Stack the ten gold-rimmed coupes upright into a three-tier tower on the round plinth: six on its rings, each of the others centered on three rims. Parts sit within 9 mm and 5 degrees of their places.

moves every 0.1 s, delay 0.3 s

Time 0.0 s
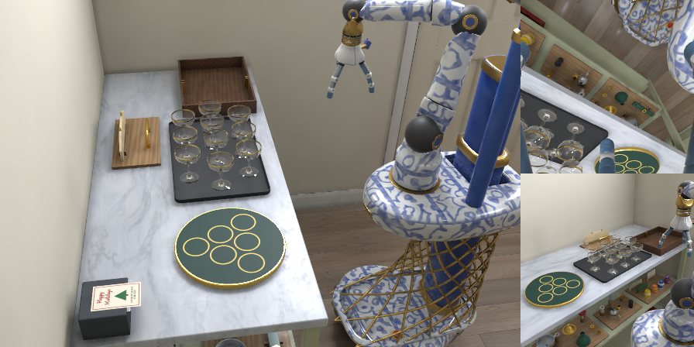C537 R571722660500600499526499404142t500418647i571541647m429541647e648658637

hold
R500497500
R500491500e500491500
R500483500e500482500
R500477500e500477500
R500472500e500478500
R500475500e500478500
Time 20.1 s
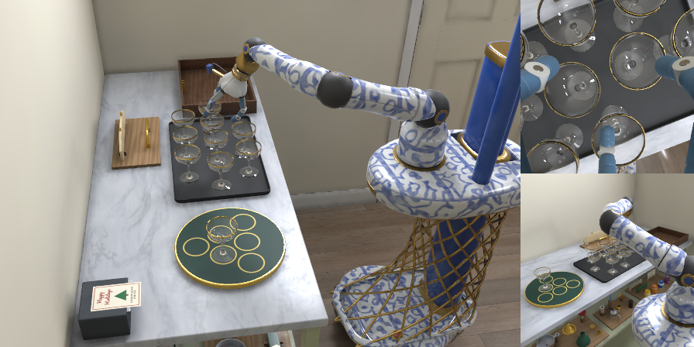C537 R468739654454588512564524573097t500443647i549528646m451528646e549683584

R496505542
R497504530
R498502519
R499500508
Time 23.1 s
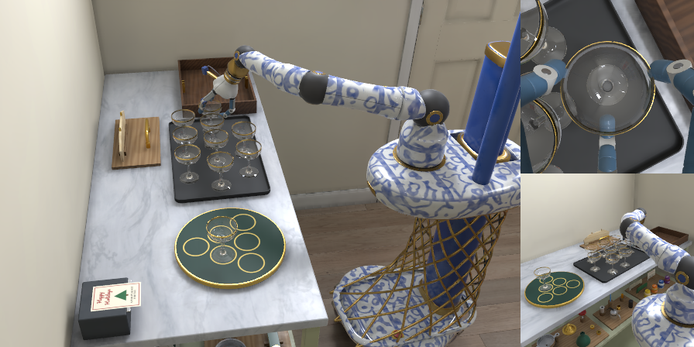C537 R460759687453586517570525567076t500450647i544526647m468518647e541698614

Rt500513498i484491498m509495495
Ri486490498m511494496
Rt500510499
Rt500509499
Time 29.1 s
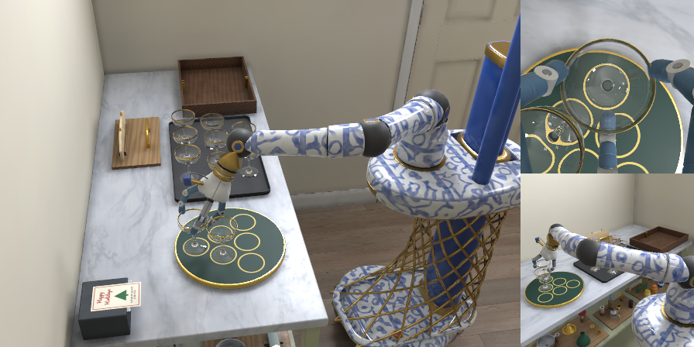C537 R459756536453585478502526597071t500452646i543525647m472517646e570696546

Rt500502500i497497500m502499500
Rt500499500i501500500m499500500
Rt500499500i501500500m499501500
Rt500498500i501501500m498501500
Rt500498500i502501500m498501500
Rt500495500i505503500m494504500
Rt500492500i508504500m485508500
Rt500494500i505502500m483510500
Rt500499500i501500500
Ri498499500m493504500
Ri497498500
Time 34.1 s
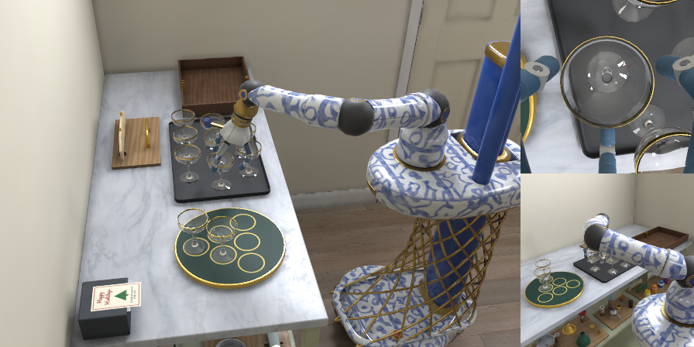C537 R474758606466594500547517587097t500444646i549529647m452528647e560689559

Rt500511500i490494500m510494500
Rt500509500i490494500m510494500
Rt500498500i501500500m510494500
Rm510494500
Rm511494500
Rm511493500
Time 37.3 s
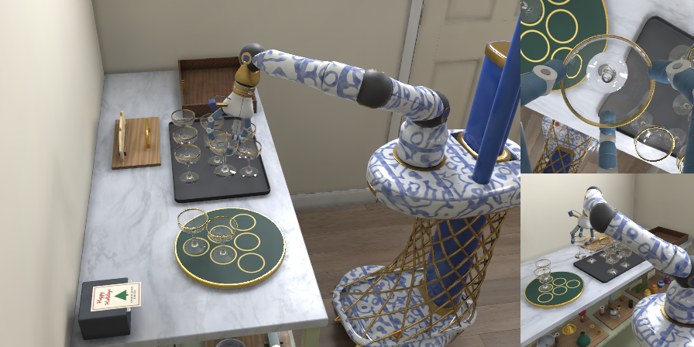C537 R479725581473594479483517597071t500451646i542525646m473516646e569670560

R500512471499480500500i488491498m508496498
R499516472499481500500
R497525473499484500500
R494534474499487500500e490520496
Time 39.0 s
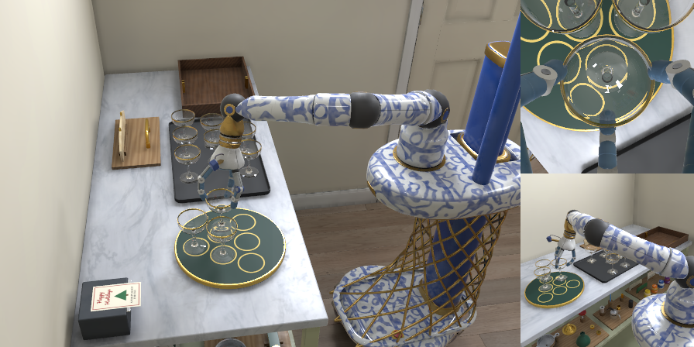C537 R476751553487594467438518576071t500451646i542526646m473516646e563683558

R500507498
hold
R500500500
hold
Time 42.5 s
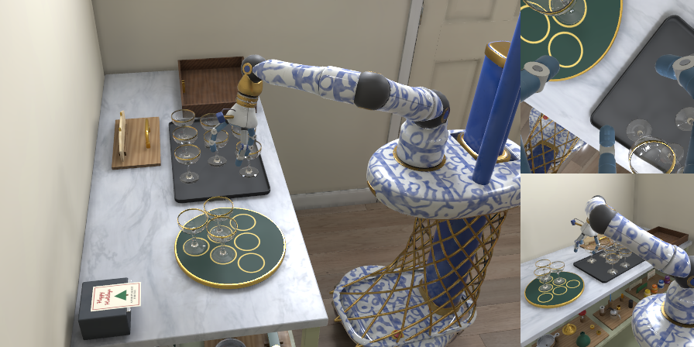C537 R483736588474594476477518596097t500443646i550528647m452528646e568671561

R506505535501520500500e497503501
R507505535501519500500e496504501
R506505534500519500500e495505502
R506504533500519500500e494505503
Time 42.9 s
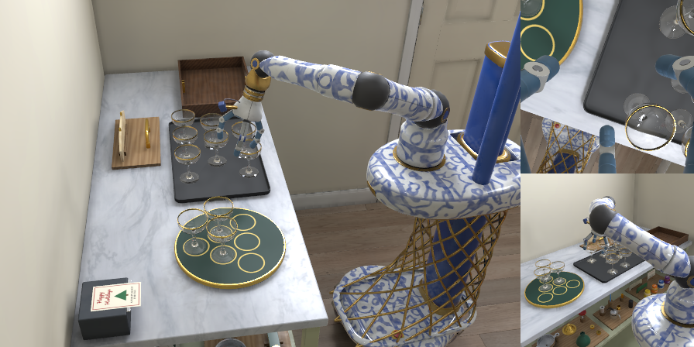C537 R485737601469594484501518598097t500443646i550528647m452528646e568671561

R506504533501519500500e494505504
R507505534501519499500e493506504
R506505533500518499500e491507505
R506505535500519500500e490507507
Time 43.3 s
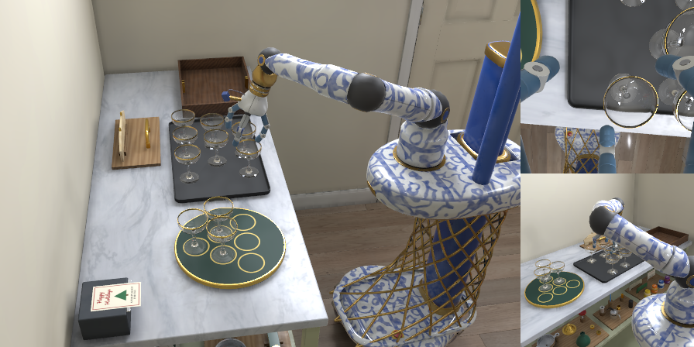C537 R488739616466594493529518594097t500443646i550528647m452528646e566673562

R507506538501518500500e489507509
R508507541501517500500e487507513
R508506540500511500500e486505517
R508506538500506500500
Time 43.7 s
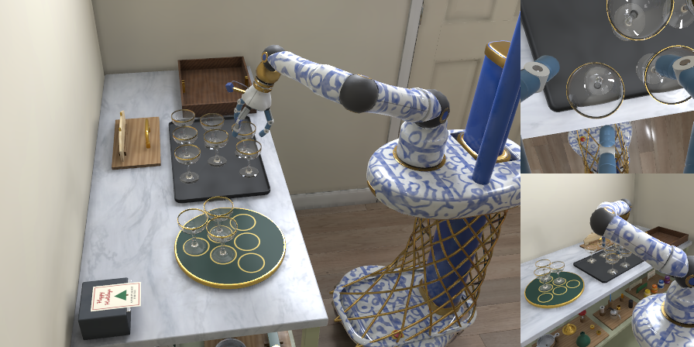C537 R490741630466594502553518583097t500443646i550528647m452528646e562675565

R506505529
R503503518
R501500508
hold
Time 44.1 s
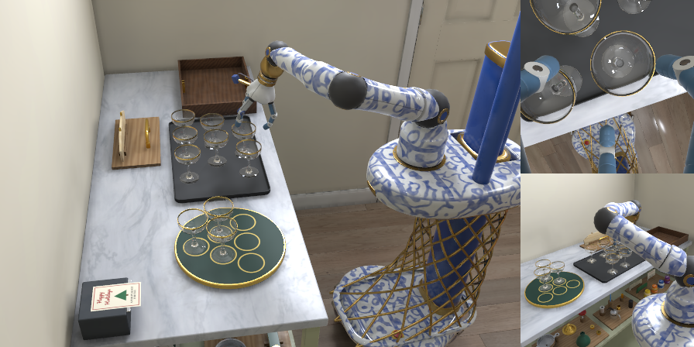C537 R494744647467594507565518574097t500443646i550528647m452528646e557677572

hold
R500500499
hold
hold
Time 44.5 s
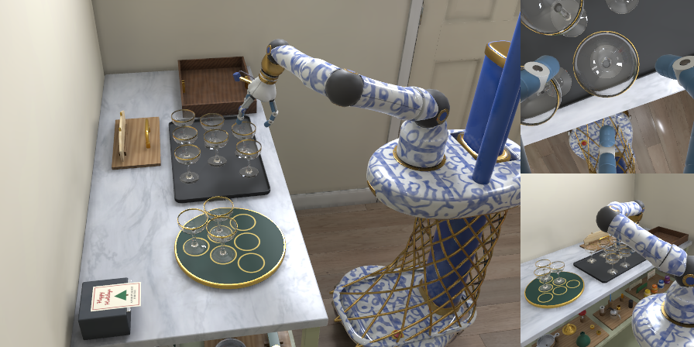C537 R494744650467594507564517574097t500443646i550528647m452528646e555677575

R500503500
R499508500
R497515500
R496520501e494512501
R495523501e493515501
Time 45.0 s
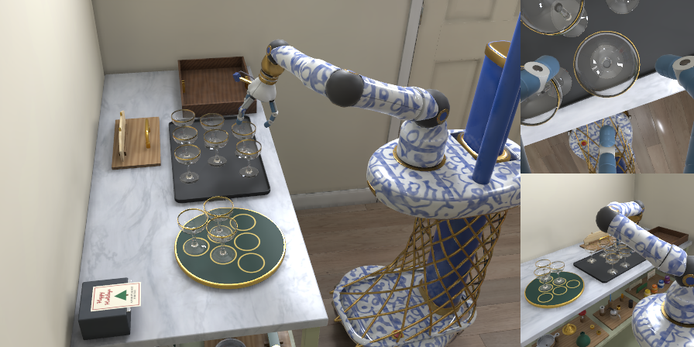C537 R494745650467594507564517575097t500443646i550528647m452528646e555677575

R494523501
R495517501
R497510501
R499504500
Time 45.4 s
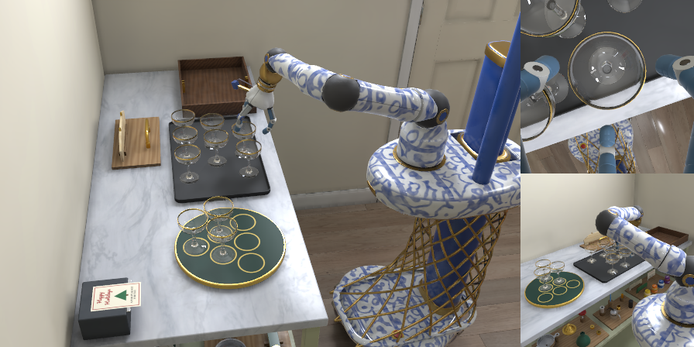C537 R493753650467594507564517575097t500443646i550528647m452528646e553682575

hold
R500500500
hold
Rt500502500i498499500m503499500
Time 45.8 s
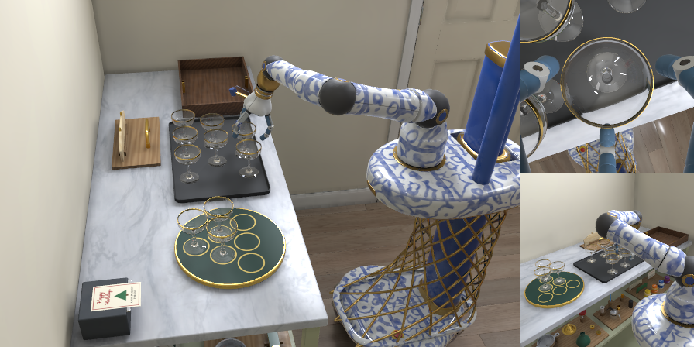C537 R491758651467594507564517574097t500443646i550528647m452528646e551684576

Rt500508500i493496500m508496500
Rt500511500i490494500m511494500
Rt500510500i490494500m511494500
Rt500498500i500501500m510494500
Ri501501500m510494500
Ri502501500m510494500
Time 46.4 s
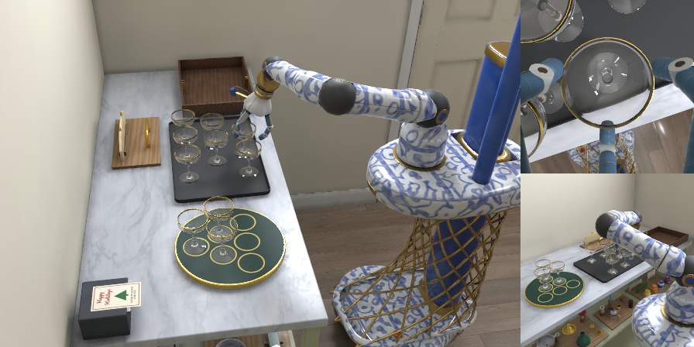C537 R491758650467594507564517575084t500450646i544525647m458524646e551684576

Rt500503500i497498500m501499500
Rt500508499i491495499m503498498
Rt500512499i486492498m508495497
Rt500511499i486491498m512493496
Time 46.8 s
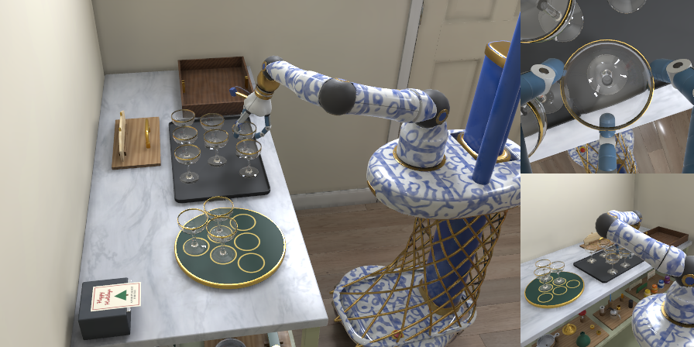C537 R491758650467594507564517575076t500448646i544526647m469518647e551684576

hold
Rm511494496
hold
Rm511495497
R500499500
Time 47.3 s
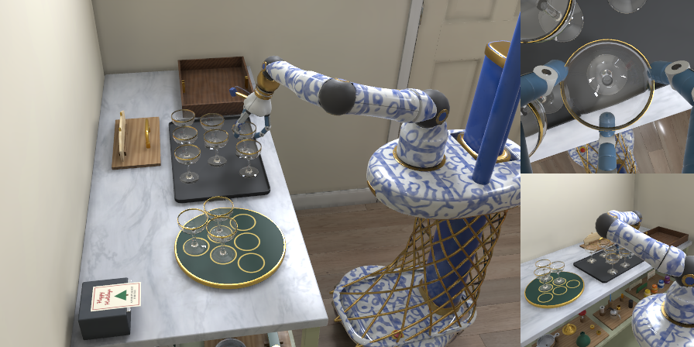C537 R491758650467594507564517575072t500451646i541526647m470517646e551684576

R500494500
R500487500
R501476500
R502466500e506487499
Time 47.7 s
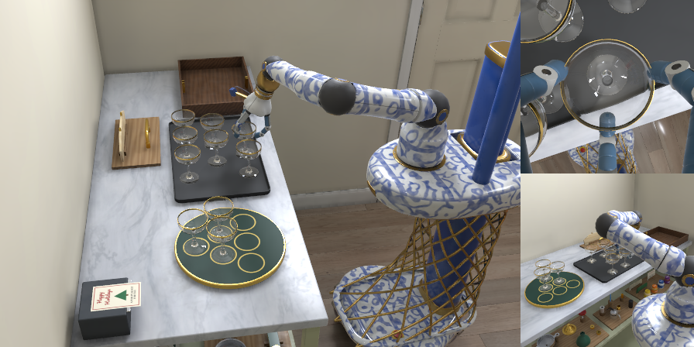C537 R491758650467594507564517575072t500451646i542526647m470518646e551684576

R503455498e509483499
R504450496500499500500e512479498
R505449487500498500500e515478494
R506454477500497500500e519480487
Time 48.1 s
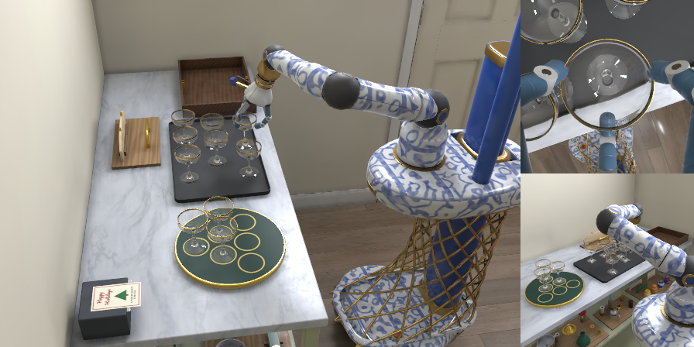C537 R492747650467594507564517575072t500451646i542526647m470518646e553680576

R506462464500496500500e523484479
R507472456500495500500e525489473
R507480450500495500500e527493470
R507487448500495500500e527497470
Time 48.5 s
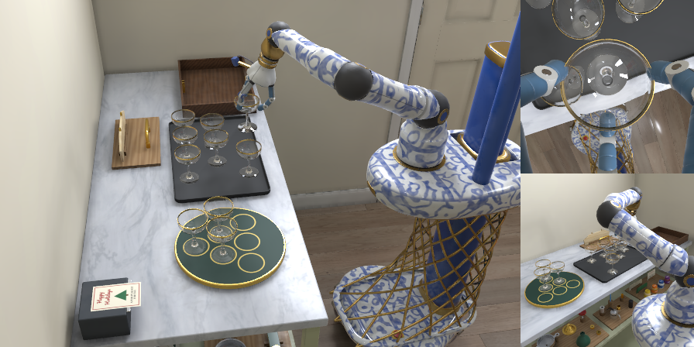C537 R494727643466594506562517577072t500451646i542526647m470518646e560671573

R506493446500495500500e527501470
R506497445500495499500e527503471
R506499445500495499500e528504473
R506499446500495500500e527505476
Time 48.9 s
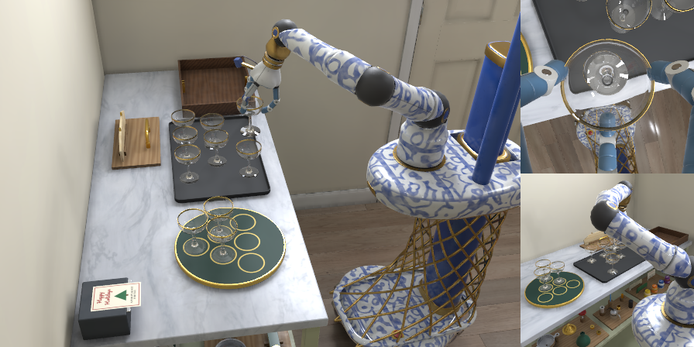C537 R496719622465594504556517581072t500451646i542526647m470518646e571668561

R506500446499495500500e527506478
R506500446499495500500e526507480
R506500446500495500500e526508481
R506500446500495500500e525508483
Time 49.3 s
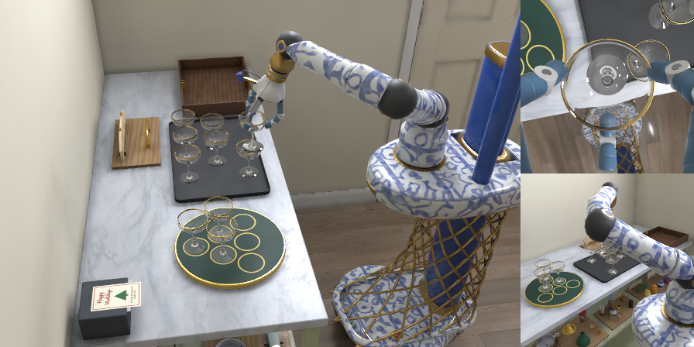C537 R499719599465594502550517585072t500451646i542526647m470518646e582670549

R506502447499495500500e523508485
R505505447499495500500e521510487
R504509448499495500500e518511488
R503513448500495500500e516513489
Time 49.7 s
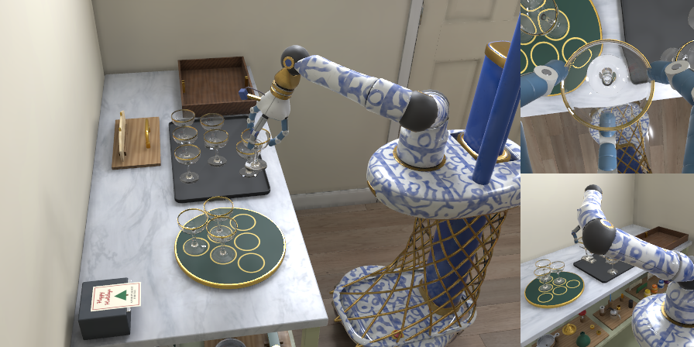C537 R501719576465594500544517588072t500451646i542526647m470518646e593674541

R501521452500495501500e512516489
R499529458499496501500e508519490
R496538467499497500500e503521491
R493544478e498522493
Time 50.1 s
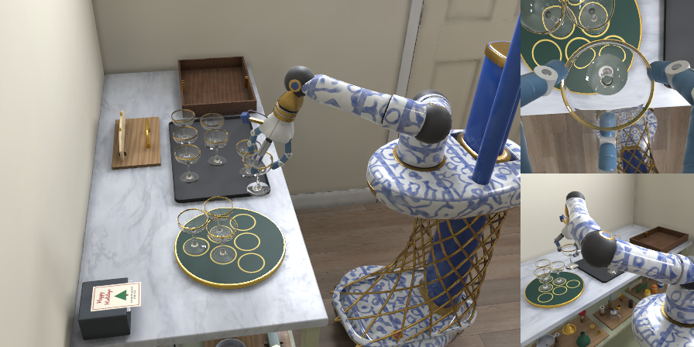C537 R502724554465594497538517591072t500451646i542526647m470518646e601678535

R492545487e496522494
R493539494e495519496
R495527499e495513498
R496517501t499510499i487492498m511496497e497509499
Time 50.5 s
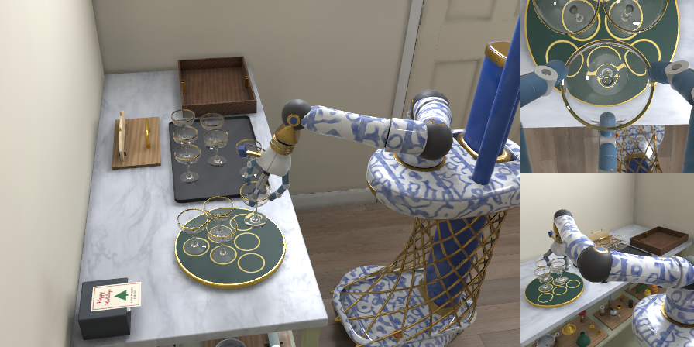C537 R500740542465594496535517592072t500451646i542526647m470518646e602687531

hold
R500502500
hold
hold
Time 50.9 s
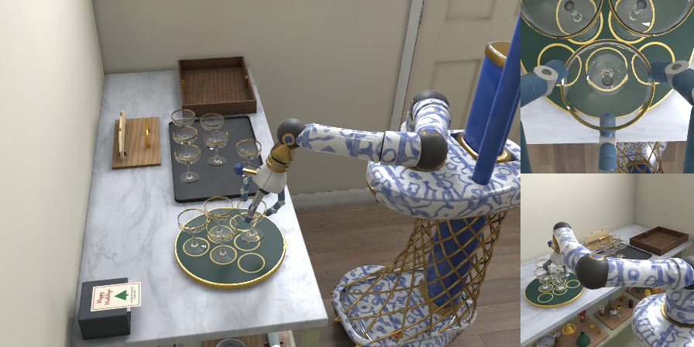C537 R498751541465594496535517592072t500451646i542526647m470518646e601694530

R497501500
R495503500
R493507499
R493509499
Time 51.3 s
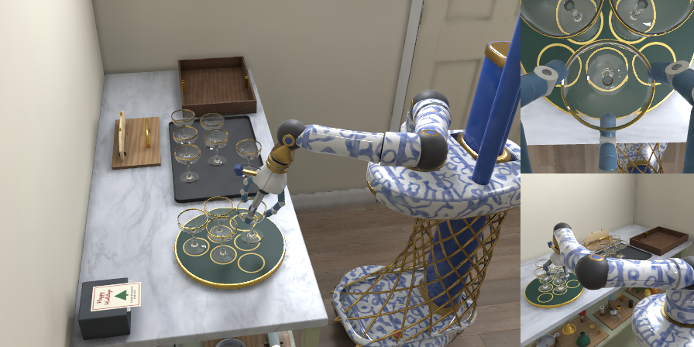C537 R498751541465593496535517592072t500452646i541526647m470518646e601694530

R496509500
R499506500
R500502500
R500501500
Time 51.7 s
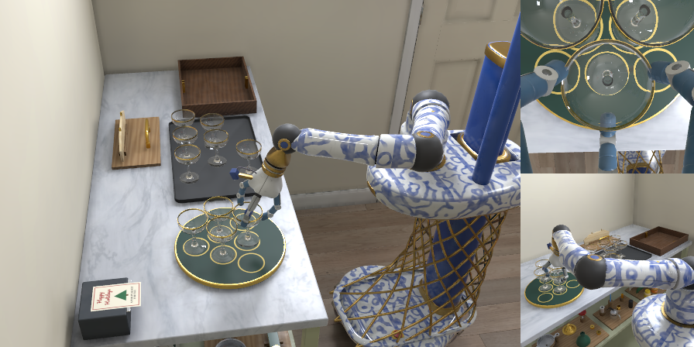C537 R495754540465594496535517592072t500452646i541526647m470518646e598695531

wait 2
Rt499507499i490494499m508496498
Rt500502500i497498500m503499500
Rt500499500i501500500m499500500
Rt500499500i501500500m499501500
Rt500498500i501501500m498501500
Rt500497500i501501500m498501500
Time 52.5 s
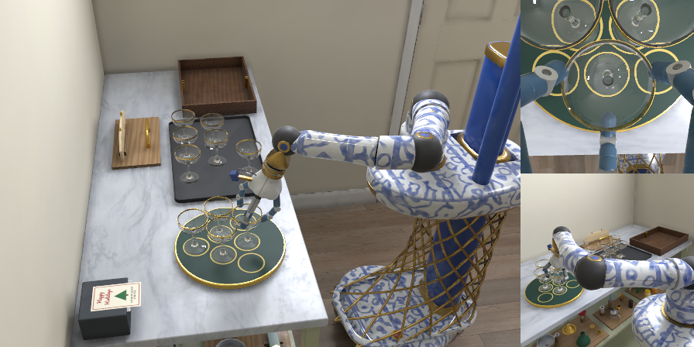C537 R495755540465593496535517592075t500451646i543527647m469519646e598696531

Rt500494500i505502500m494503500
Rt500492500i508503500m485508500
Rt500495500i506502500m485508500
Rt500499500i502500500
Ri499499500
Rm497501500
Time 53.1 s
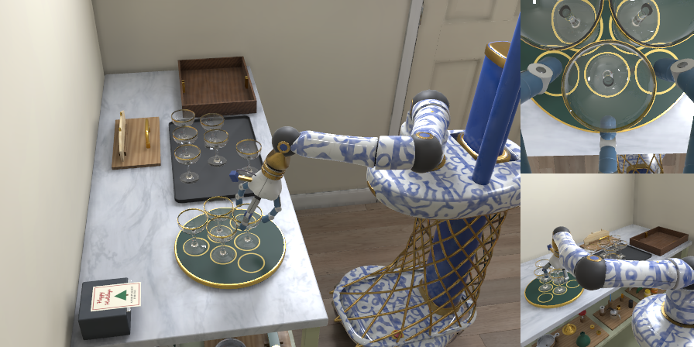C537 R495755540465593496535517592087t500445646i548529647m463523646e598696531

Ri499499500
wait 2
R502495500
R504490501
R508483502
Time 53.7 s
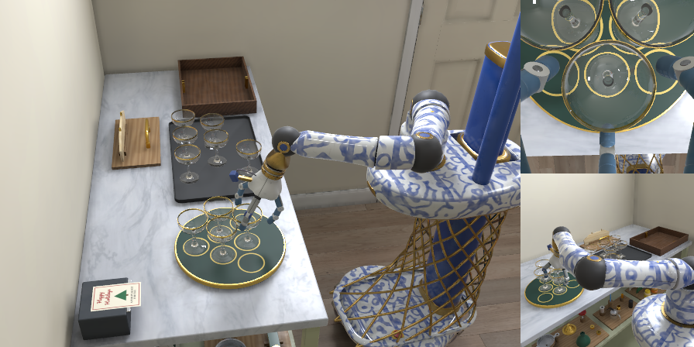C537 R495755540465593496535517592097t500443646i549529647m451528646e598696531

R510477503e510491499
R509475510500500500500
R506479519
R502484534500501499500
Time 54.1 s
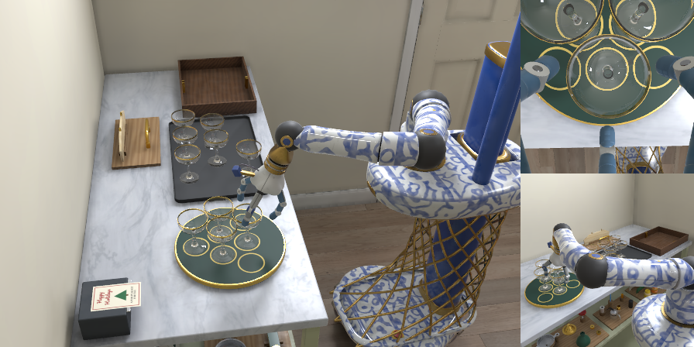C537 R498750541465593495535518592097t500443646i549529647m451528646e600694531

R498490545500502499500e487490507
R495495550500503498500e480493509
R493499553501505497500e475494511
R492502553501506497500e473494513
